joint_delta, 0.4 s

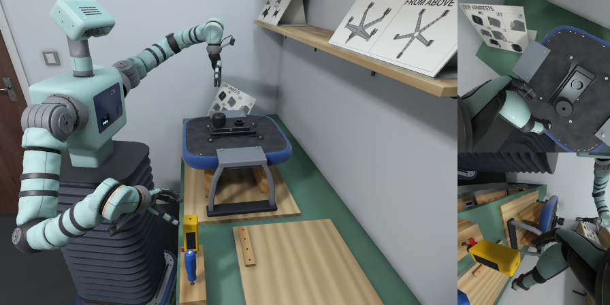R joints 5 40 25 115 124 -105 -72, 412 -342 258, 73 16 -67, -21 98 0, 72, tips 13 -3 105, 20 82 106, 5 82 105. L joints 96 84 -67 102 -109 124 -85, 440 268 453, 6 -67 -74, 7 -73 68, 52, tips 12 -7 104, 18 -72 105, 3 -71 105. Torso joints 299. Base. Camera 615 -918 767, -9 87 -48, 99 11 0

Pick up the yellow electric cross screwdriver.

R502432480459434494439499t500501500i500500500m500500500 L500500500500500500500499t500500500i500500500 B500500500
